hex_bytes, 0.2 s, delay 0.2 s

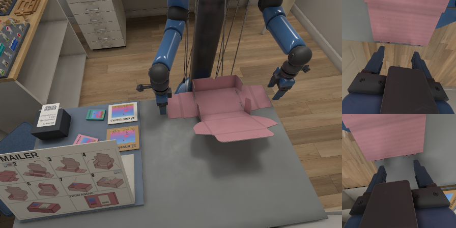R -60 730 474, -1 100 1, 13 1 -99, 68. L 489 723 544, 2 100 0, -3 0 100, 68. Base. Camera 761, -2 86 50, 100 2 0

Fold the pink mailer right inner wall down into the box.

7FA7FE8008078067F94707FE801805800800800480800800800
